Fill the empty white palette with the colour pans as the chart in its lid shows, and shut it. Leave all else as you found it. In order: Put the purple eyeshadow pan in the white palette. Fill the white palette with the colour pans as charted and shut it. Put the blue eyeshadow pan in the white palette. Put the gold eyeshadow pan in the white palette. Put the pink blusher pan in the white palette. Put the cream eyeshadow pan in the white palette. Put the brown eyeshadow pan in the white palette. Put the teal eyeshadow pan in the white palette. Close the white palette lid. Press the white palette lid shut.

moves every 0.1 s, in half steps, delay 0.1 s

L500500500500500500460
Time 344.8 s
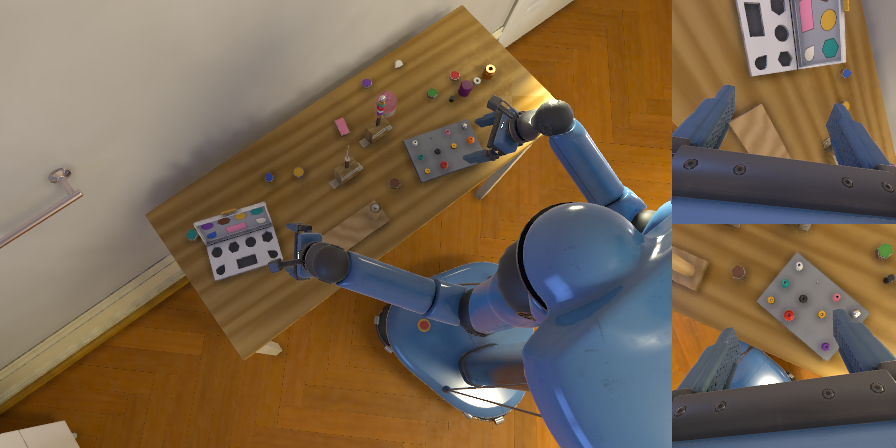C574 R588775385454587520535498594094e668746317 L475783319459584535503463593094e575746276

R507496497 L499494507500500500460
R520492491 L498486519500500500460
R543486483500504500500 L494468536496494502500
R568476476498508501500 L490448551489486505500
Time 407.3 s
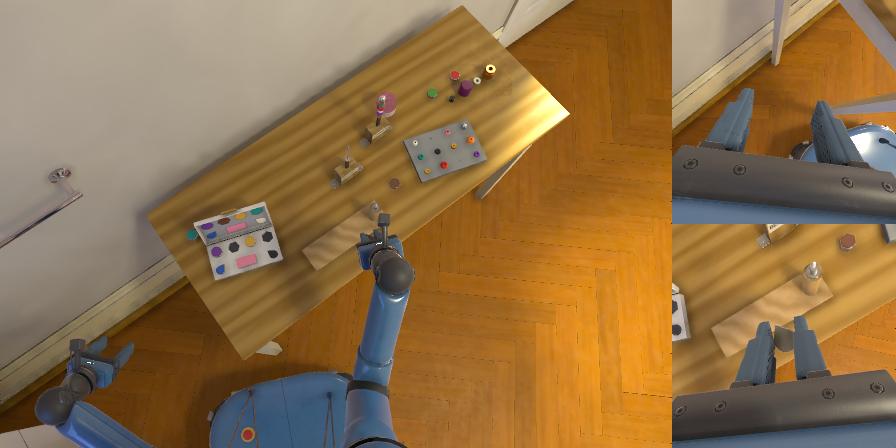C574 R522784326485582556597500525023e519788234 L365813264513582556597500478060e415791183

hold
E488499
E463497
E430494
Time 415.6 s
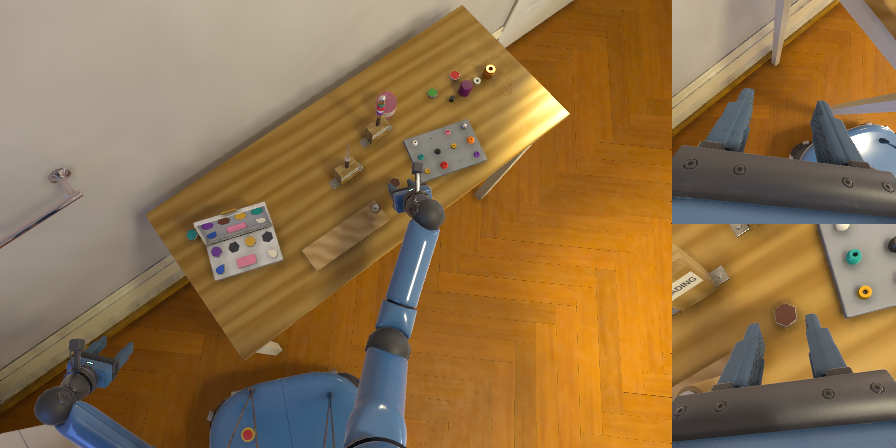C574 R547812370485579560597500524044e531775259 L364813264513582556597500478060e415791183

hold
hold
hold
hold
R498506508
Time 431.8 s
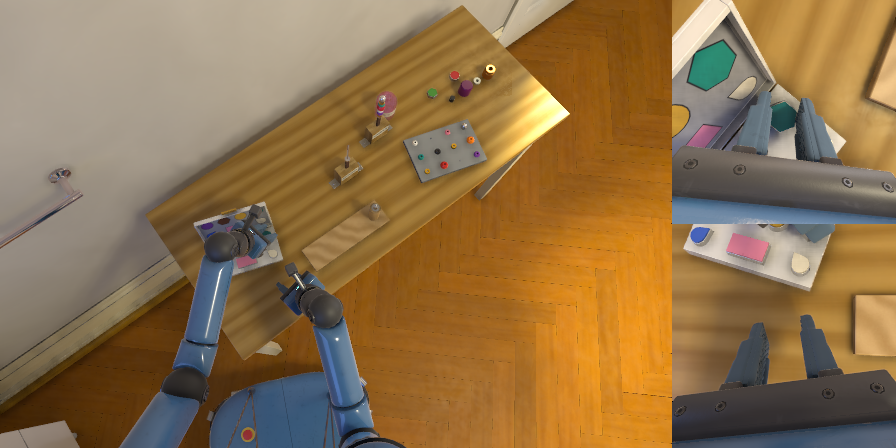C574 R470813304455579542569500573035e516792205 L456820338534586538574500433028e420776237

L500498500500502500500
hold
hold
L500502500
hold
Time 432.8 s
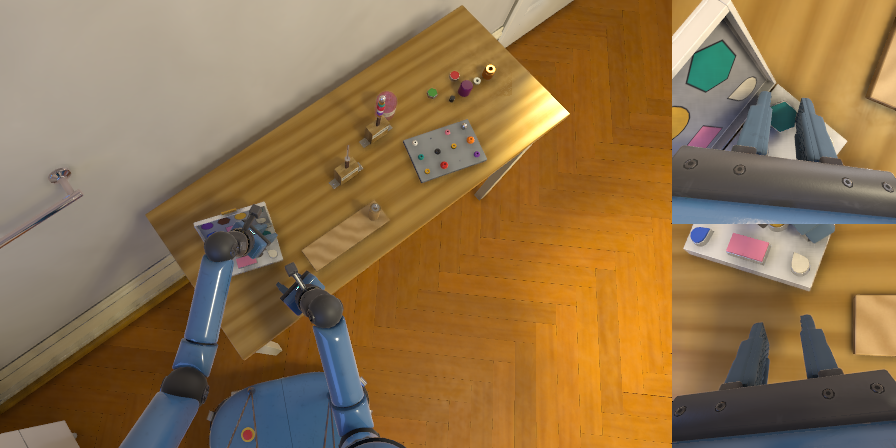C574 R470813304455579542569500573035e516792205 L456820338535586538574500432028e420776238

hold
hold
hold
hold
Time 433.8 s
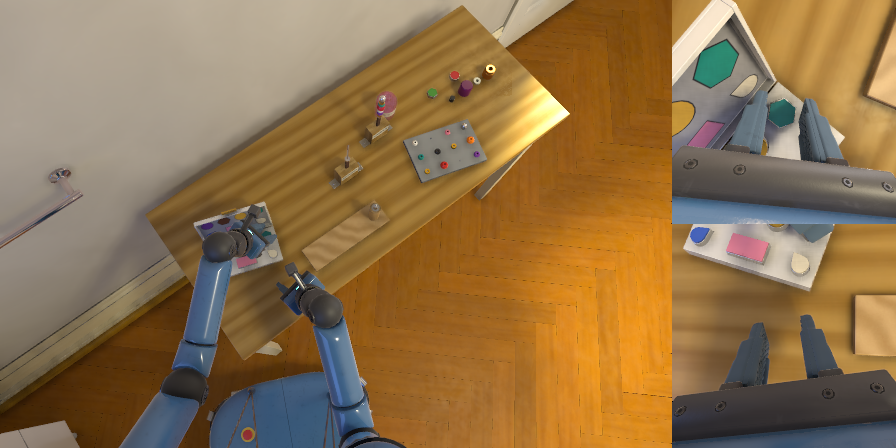C574 R470813304455579542569500573035e516792205 L455817337535586538574500433035e419777237

L446422485491480506500
L440420496490476508500
L438426514488476508500
L442436535486476507500
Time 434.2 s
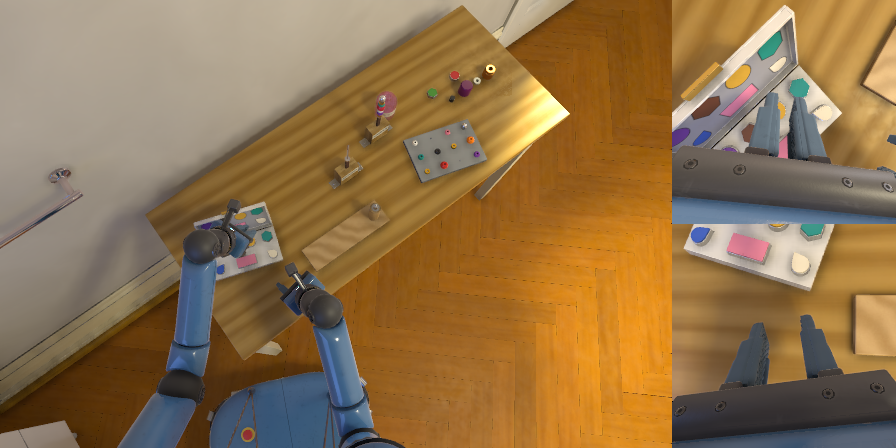C574 R470813304455579542569500573035e516792205 L444801334525589538583500444015e417776238

L453458562486476507500
L467478581491480506500
L480496578493486503500
L487508565498492502500
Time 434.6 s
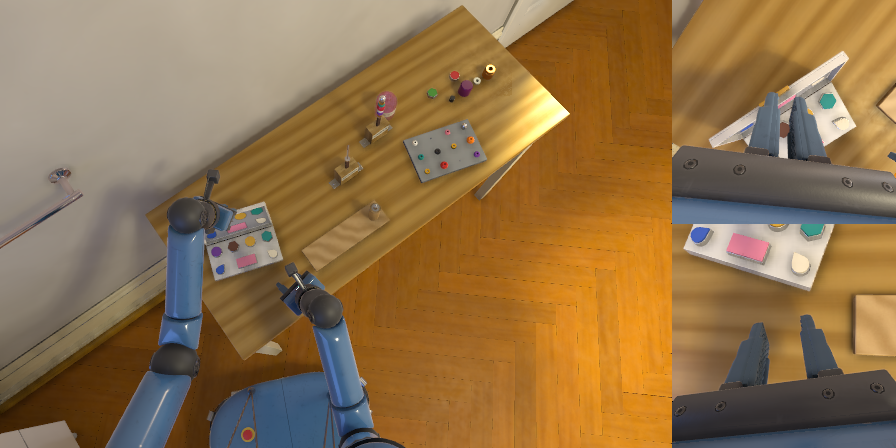C574 R470813304455579542569500573035e516792205 L433791346515593532591500459015e416764253

L492522541
L496532522
L498534510
L499532504
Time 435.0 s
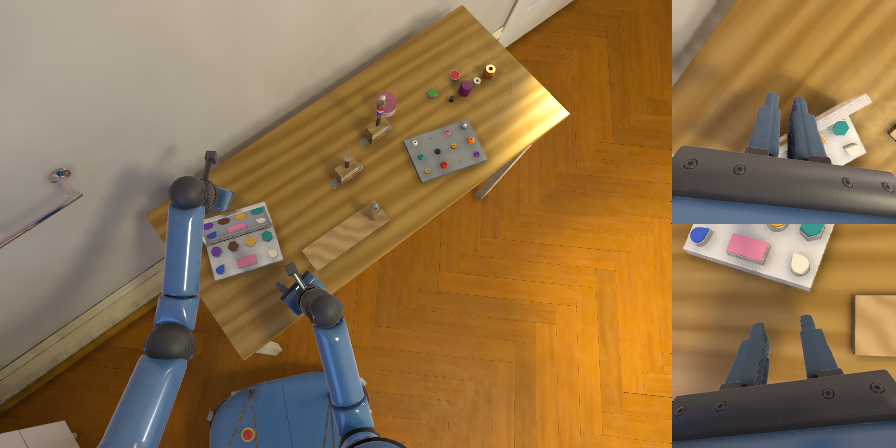C574 R470813304455579542569500573035e516792205 L431796357513594531593500462015e416755260

L500528498500500500500
L501520496
L503508496
L502502498
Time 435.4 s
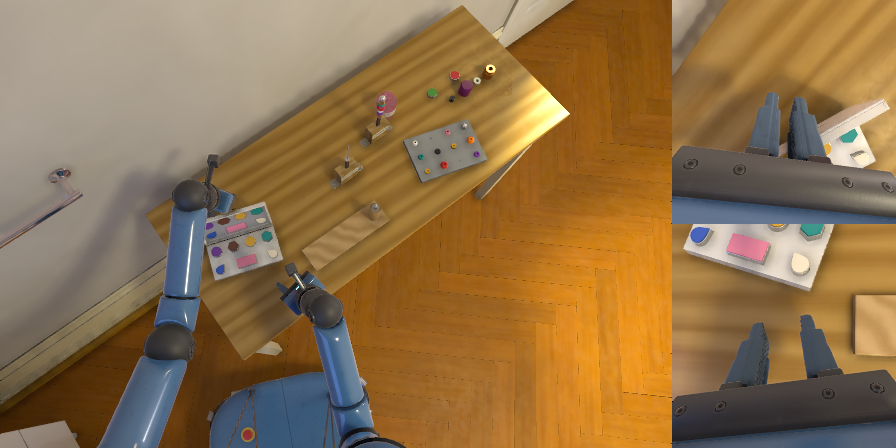C574 R470813304455579542569500573035e516792205 L431802357513594531593500462015e416756259

hold
hold
L502498492
L505496485
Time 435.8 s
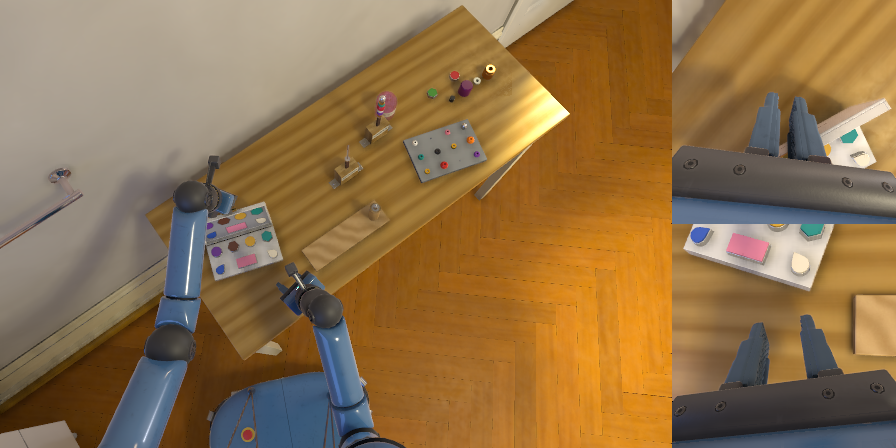C574 R470813304455579542569500573035e516792205 L431802356513594532593500462015e416757259

L507492477
L508490471
L511488466502500498500
L513488458505500497500
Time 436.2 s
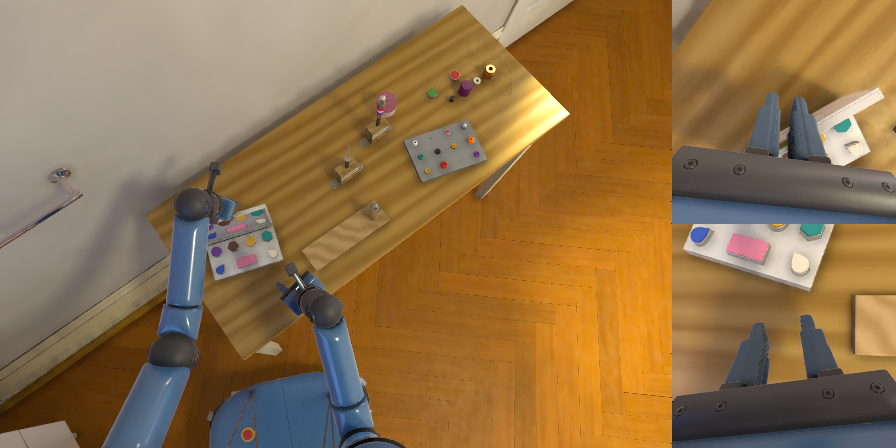C574 R470813304455579542569500573035e516792205 L433800351513594532593500462014e417761255

L516492452509500498500
L517496448511500496500
L517502448511500494500
L517510448511500494500
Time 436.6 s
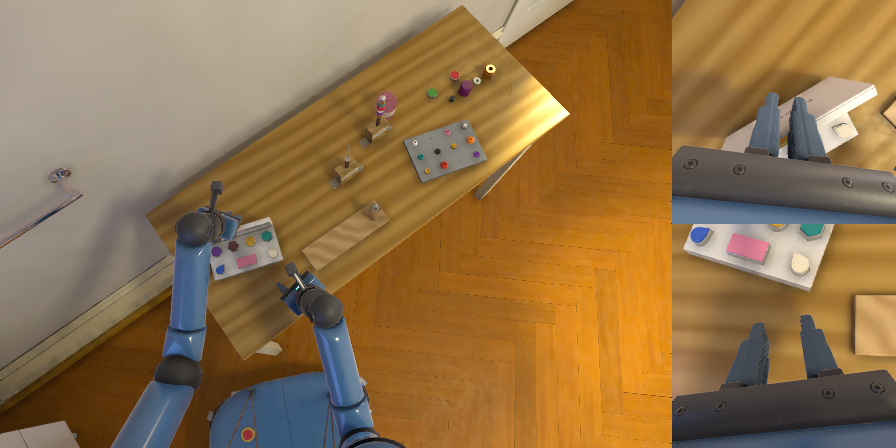C574 R470813304455579542569500573035e516792205 L436799340516591539593500462015e417771245

L514516450511502496500
L514522452511502496500
L514530454509500496500
L513536458507500495500
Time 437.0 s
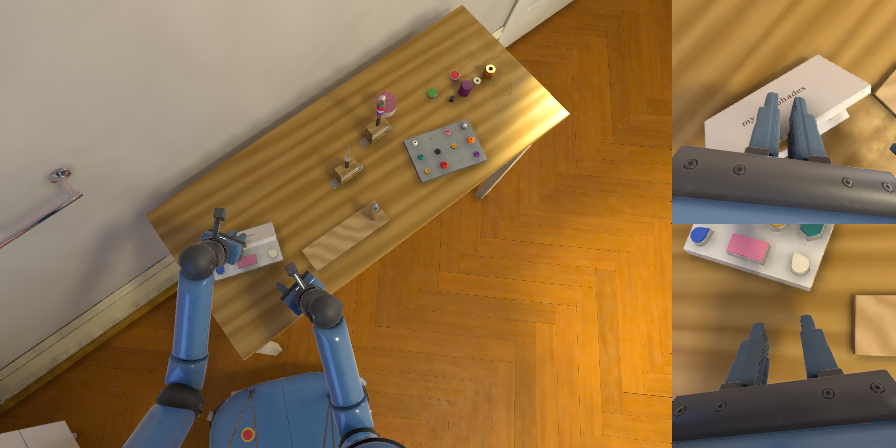C574 R470813304455579542569500573035e516792205 L440803329519586547592500462015e416781230

L511540466507500497500
L510542473
L506538481502500498500
L505532487502500498500
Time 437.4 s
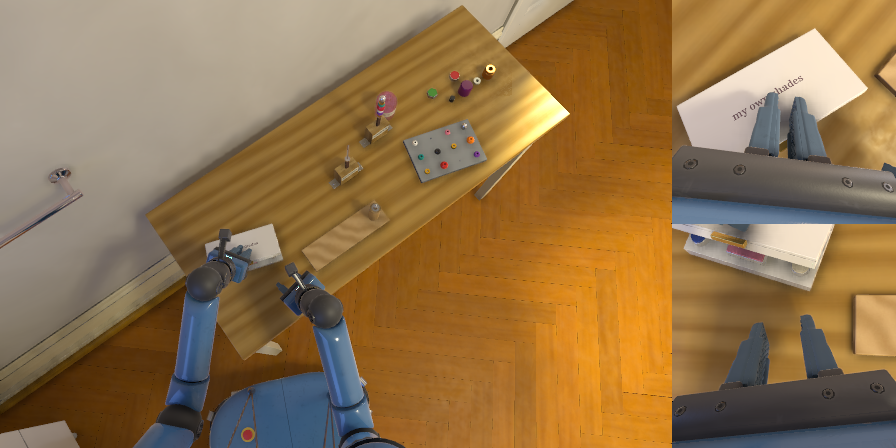C574 R470813304455579542569500573035e516792205 L442812322521584550592500462015e415786219

L502524492
L501518496502500500500
L500514498
L500512498
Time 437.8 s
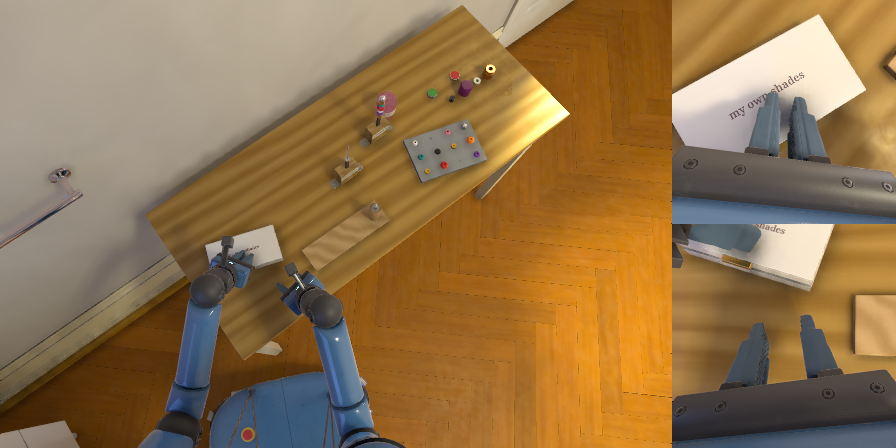C574 R470813304455579542569500573035e516792205 L443817321521583552593500462015e415787215

L500514500
L500520500
L500524500
L500528500
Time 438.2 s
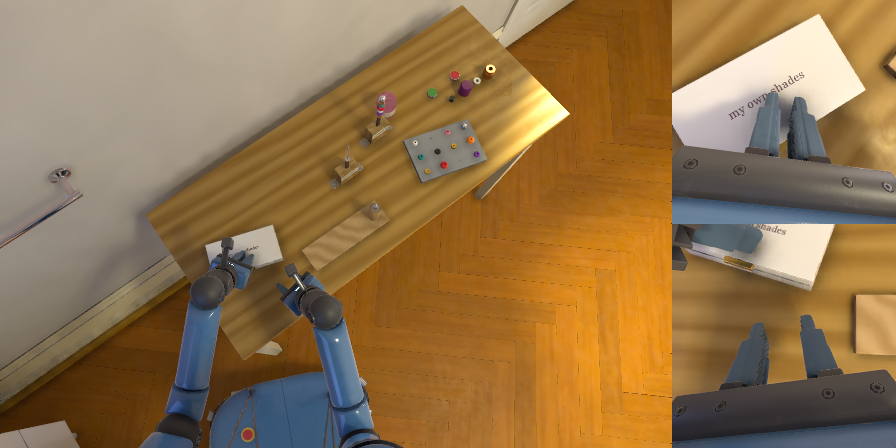C574 R470813303455579542569500573035e516791205 L443817320521582553593500462014e414787214

hold
L500528500
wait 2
L500532500
L500536500
L500538500
